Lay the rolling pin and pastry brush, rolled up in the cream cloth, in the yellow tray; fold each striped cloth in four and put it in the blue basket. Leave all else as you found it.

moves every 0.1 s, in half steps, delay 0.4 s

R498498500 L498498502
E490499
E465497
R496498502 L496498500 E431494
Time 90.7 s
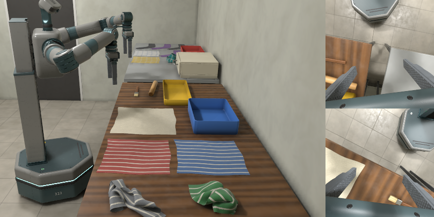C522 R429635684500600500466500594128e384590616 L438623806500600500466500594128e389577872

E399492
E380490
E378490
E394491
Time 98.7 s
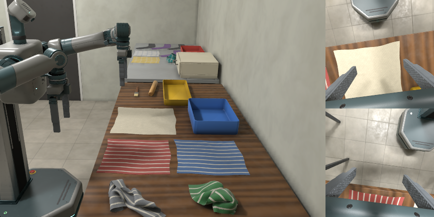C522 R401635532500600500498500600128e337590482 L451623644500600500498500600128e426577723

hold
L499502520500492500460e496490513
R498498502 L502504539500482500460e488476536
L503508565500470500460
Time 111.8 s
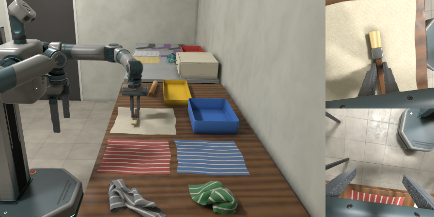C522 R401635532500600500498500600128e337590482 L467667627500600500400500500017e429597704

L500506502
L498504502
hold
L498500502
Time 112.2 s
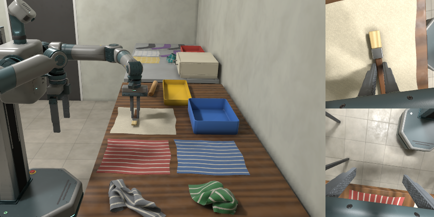C522 R401635532500600500498500600128e337590482 L467669627500600500400500500017e429598704

hold
hold
L498498500500500500517
hold
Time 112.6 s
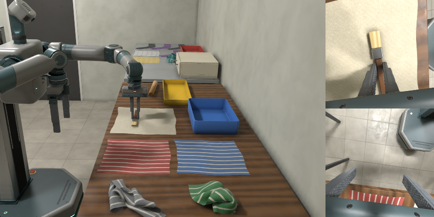C522 R401635532500600500498500600128e337590482 L467670627500600500400500500017e429598704

hold
hold
hold
L497496504
L497494504
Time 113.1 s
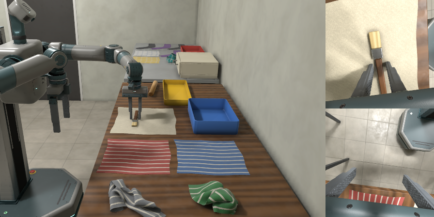C522 R401635532500600500498500600128e337590482 L467670627500600500400500500034e429598704

hold
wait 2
L500476502500500500522
L500452502
L500420510
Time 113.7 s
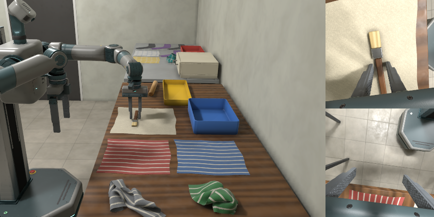C522 R401635532500600500498500600128e337590482 L467669627500600500400500500034e429598704

L500404524
L506416558500502500500
L510438587
L515466612
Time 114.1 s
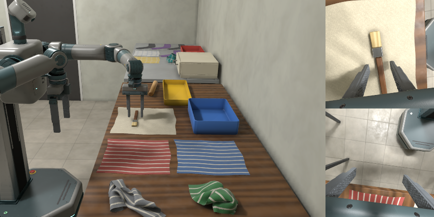C522 R401635532500600500498500600128e337590482 L467663627500600500400500500056e429595704

L516482620500502500500
L518492623
L516494622500504500500
L516494622
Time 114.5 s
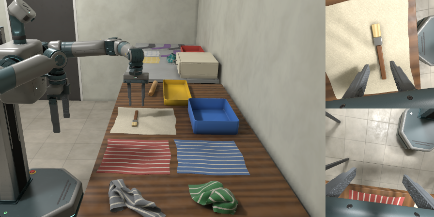C522 R401635532500600500498500600128e337590482 L469652639501600500400501500056e428588714

L516494622
L516494622500502502500
L517494625
L517494625500502500500
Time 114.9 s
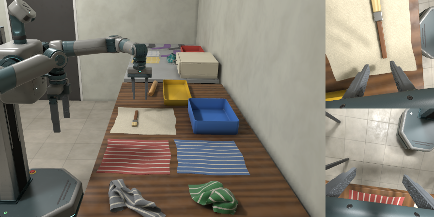C522 R401635532500600500498500600128e336590482 L472651659501600500400501502056e426588731

L517494625
L516496622502502500500
L516496622502504500500
L518496623
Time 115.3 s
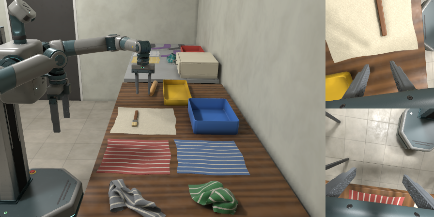C522 R401635532500600500498500600128e336591482 L476650679500600499400500503056e422589745

L517494625
L517494625500502500500e466496555
L515494624
L516494622500502500500
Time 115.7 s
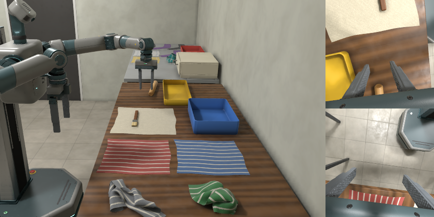C522 R401635532500600500498500600128e336591482 L479650699500600500400500505056e417590757

L516494622
L518496623500502498500
L517500625500502498500
L516512620
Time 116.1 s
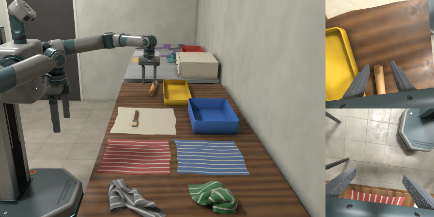C522 R401635532500600500498500600128e336591482 L482649719500600499400500506056e411589766

L513524616502502500500
L510534597
L506538574
L503528543
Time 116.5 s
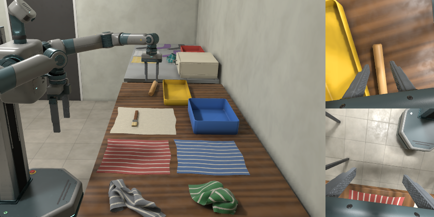C522 R401635532500600500498500600128e336591482 L486649739500600499400500507056e407590772

L501514520
hold
hold
hold
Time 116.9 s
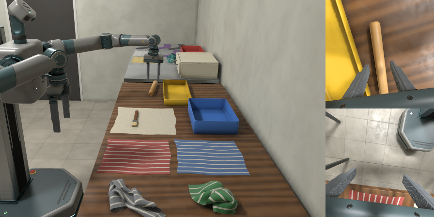C522 R401635532500600500498500600128e336591482 L488655752500600500400500508056e405593775

hold
hold
hold
L496498499
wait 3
L498512500
L500526500
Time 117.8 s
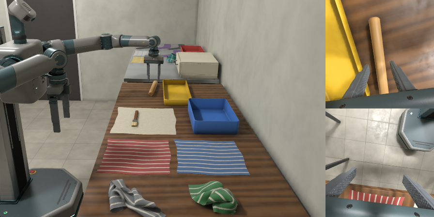C522 R401635532500600500498500600128e336590482 L488655753500600500400500508056e405593775

L500548500
L500558502
L500558502
L498548502
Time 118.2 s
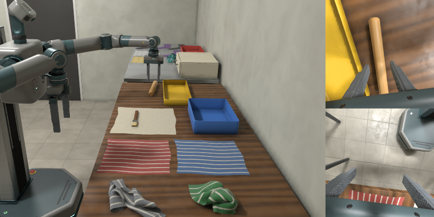C522 R401635532500600500498500600128e336590482 L488657753500600500400500508056e405594775

L498530500
hold
hold
hold
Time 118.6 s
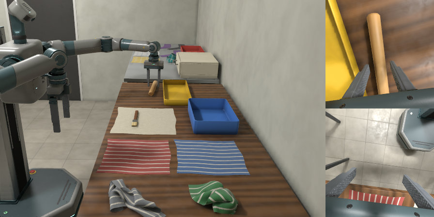C522 R401635532500600500498500600128e336590482 L488666753500600500400500508056e405599775

hold
L500498502498500500460
L500498502498500500460
L498498500498500500461
L498498500
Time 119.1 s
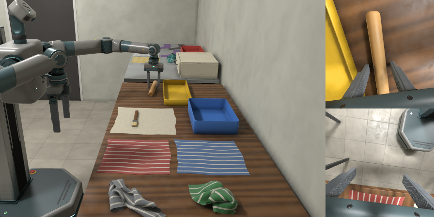C522 R401635532500600500498500600128e336591482 L488668753500600500400500508056e405600775

hold
hold
hold
hold
hold
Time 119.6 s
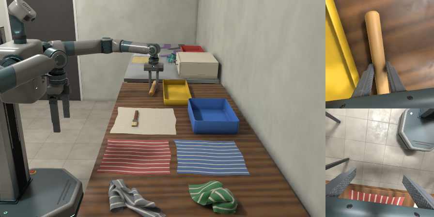C522 R401635532500600500498500600128e336591482 L488668753500600499400500508033e405600775

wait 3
L496476499
L495454493
L491424480502500498500
L488412461
L487424431
L488450407e521472471
L489476388500498502500e527484462
L488490382e529490458
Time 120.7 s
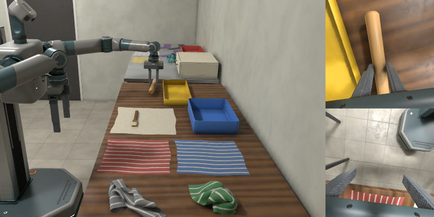C522 R401635532500600500498500600128e336590482 L487661751500600500400500508033e405595775

L488494380
L488496380498498500500
L488498380
L488498380498496500500
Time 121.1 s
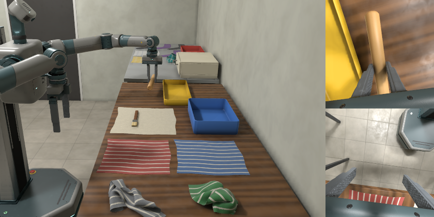C522 R401635532500600500498500600128e336591482 L486653736500600501400500507033e408591770

L488498380
L488498380
L488498380500498500500
L488498380
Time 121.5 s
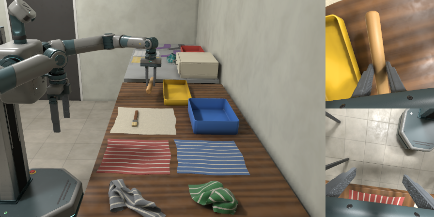C522 R401635532500600500498500600128e336591482 L484653716500600500400500506033e414591763

L488496380
L488496382498498500500
L490496383
L490496383498496500500
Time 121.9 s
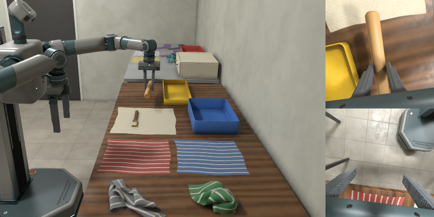C522 R401635532500600500498500600128e336591482 L482653696500600500400500504033e419591752

L488498380
L488498380e525490401
L488498380500498498500e521492398
L488496382
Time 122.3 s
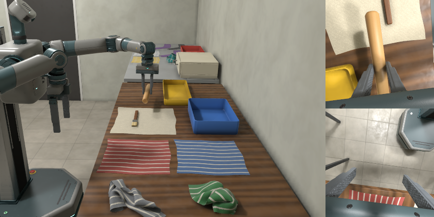C522 R401635532500600500498500600128e336591482 L480653677500600500400500503033e424591738

L488498382498498498500
L490502383498498500500
L489516387
L489532397500498500500
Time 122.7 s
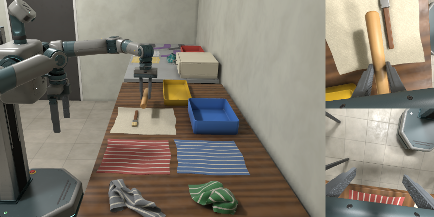C522 R401635531500600500498500600128e337590482 L478653657500600500400500502033e428589723

L491548421
L495552448
L496538475
hold
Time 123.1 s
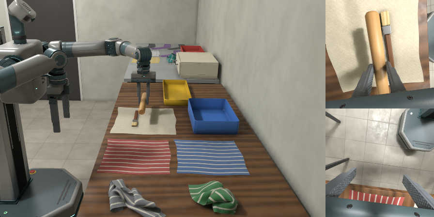C522 R401635532500600500498500600128e337590482 L477655637500600500400500501033e429591706

hold
hold
hold
hold
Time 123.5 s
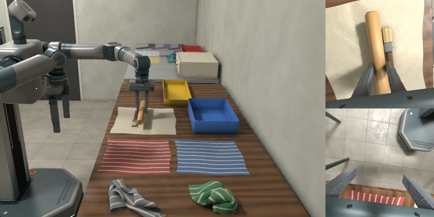C522 R401635532500600500498500600128e337590482 L476663628500600501400500500033e429595699

hold
hold
L497496504
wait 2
L499498504
L500504502
L502508502
L500512502
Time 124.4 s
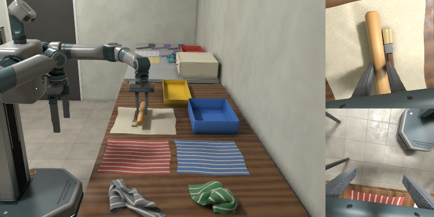C522 R401635532500600500498500600128e337590482 L476663628500600500400500500033e429595699

L500510502
L498510502
L498508502
L498508502
L498506502
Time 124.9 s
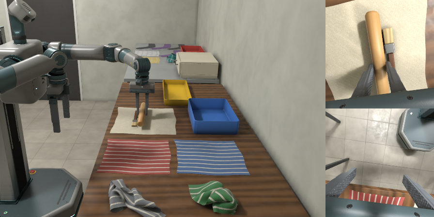C522 R401635532500600500498500600128e337590482 L476664628500600500400500500033e429596699

L498506502
L498504502
L498504502
L498502502
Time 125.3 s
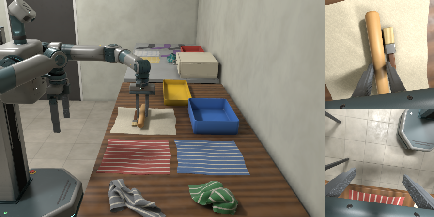C522 R401635532500600500498500600128e337590482 L476666628500600500400500500033e429597699

hold
L498500502
hold
hold
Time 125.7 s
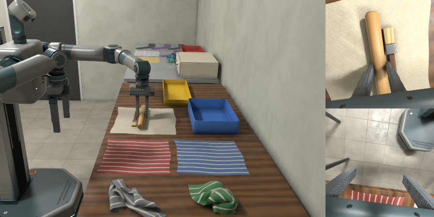C522 R401635532500600500498500600128e337590482 L476668628500600500400500500033e429598699

L498500502500500500510
L498500502500500500507
hold
hold
hold
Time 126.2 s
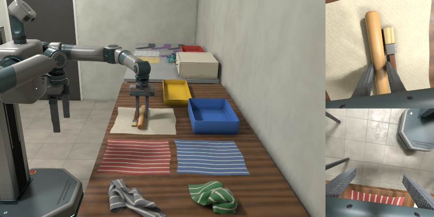C522 R401635532500600500498500600128e337590482 L476668628500600500400500500043e429598699

hold
L498496502
L498492502
L498484502
L498472502
L498460502
L498448502
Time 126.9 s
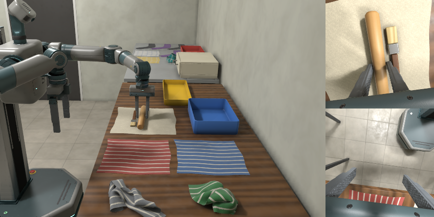C522 R401635532500600500498500600128e337590482 L476668628500600500400500500040e429598699

L498444502
L497444504
L498454502
L498470502
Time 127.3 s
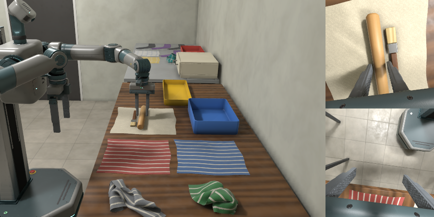C522 R401635532500600500498500600128e337590482 L476663628500600500400500500040e429595699

hold
hold
hold
R501498508500508498460 L495496505498494498505
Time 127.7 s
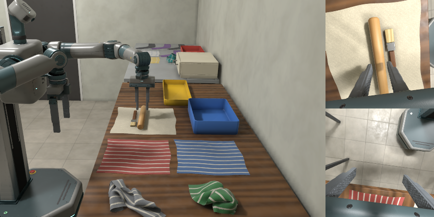C522 R401635532500600500498500600128e337590482 L476655628500600500400500500040e428591699

R506498515502518498460 L490494509499490496500
R512500524503532496460 L487490514499484494500
R515500531505542495460 L483490517497480493500
R518500536505548493468 L481488517497476493500
R518500536507548493500 L481488517497476493500
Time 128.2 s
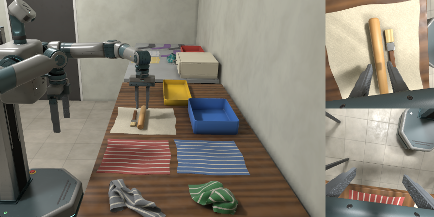C522 R402635532500600500500500600102e337590482 L476655628500600500400500499045e428590700

R520500536507548493500 L481488517497476493500
R520502536507548493500 L481488517497476493500
R520502538507550493500e523494506 L481490519497474493500
R518500538507550495500e525492506 L481488519497474493500
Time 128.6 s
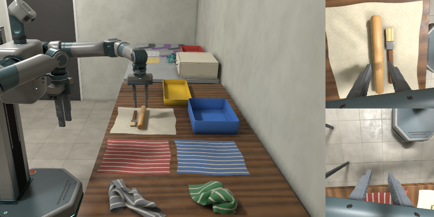C522 R404636537503600502523497597045e339587482 L474653631504600499401504487045e429589706

R518500538507550493500e523486508 L481488519497476493500
R520500536505550493500e523480508 L481488517497476493500
R520502536505550493500 L481488517497476493500
R518502536507548493500 L481488517497476491500
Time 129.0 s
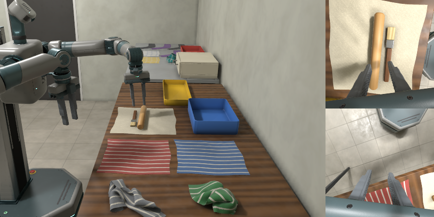C522 R408636542508600505549492587045e342586483 L471652633509600498404508473045e428587712

R518500536507548493500 L481488517495476491500
R520500536507550493500 L481488519495474493500
R520500538507550495500 L481488519497474493500
R520502538507550495500 L482488519497476493500
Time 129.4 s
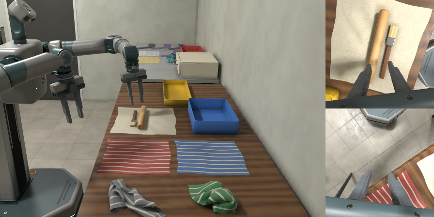C522 R412637548512599505571488569045e346582484 L468650636513599498409511460045e428586717

R520502538507548493500 L481488517497476493500
R518502536505550493500e533464518 L481488517497476493500
R518502538507550493500 L481490517497476493500
R518502538507550493500 L481492519497476493500
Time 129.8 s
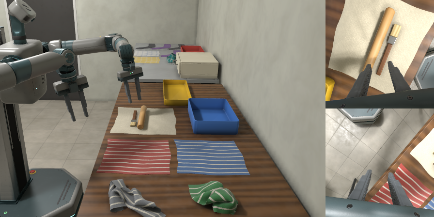C522 R415637554517598504587483546045e351578486 L465648639518598498416514447045e427584721

R520504538509548493500 L481494519495476493500
R522508538511548494500 L479496517495476493500
R524510541513548494500 L479500517493476493500
R523512543515548494500 L479504517493476493500
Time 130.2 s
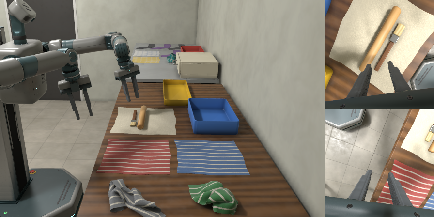C522 R419638559522598502596478519045e356573489 L463647641522598499425516436045e426582725

R523514544517546495500e537484521 L481506515491476492500
R523514544517546493500e537484522 L481508515491476492500
R523516543517546493500e537486522 L479508515491476492500
R523516543517546493500e539490523 L479510515491476492500
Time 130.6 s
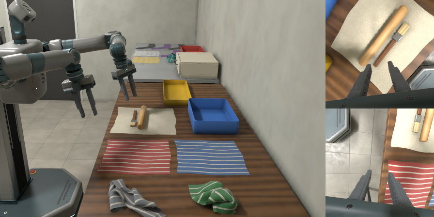C522 R423640565525597502596475490045e363569493 L460647644526597500435517426045e426582728

R523516543519546493500e539494523 L479510515491478492500
R523518544519546493500e542494525 L479510515491478492500
R523516544519546493500e544494528 L481508515491476492500
R523518544519546493500e546496530 L479508515491476492500
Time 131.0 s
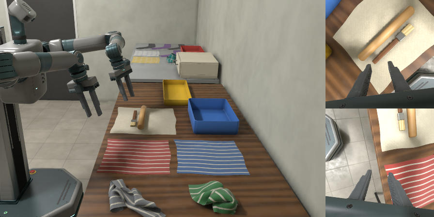C522 R427643572529596503589474463045e369567496 L457648646530595499447516417045e425583732

R523516543517548495500 L479508515491476494500
R523518543517548495500 L479510515491478492500
R523516543517546493500 L481510517491478492500
R523516544519546493500 L481510517491478492500
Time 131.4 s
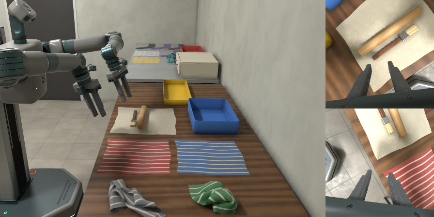C522 R431646579534594505575476438045e376565500 L454650648535594498459513410045e424585735

R523516544519546493500 L479510517491476492500e498508512
R523518544519546493500 L479510515491476492500
R525520543517546493500e555504546 L479510515491476492500
R525520543517546493500 L481514515491476494500
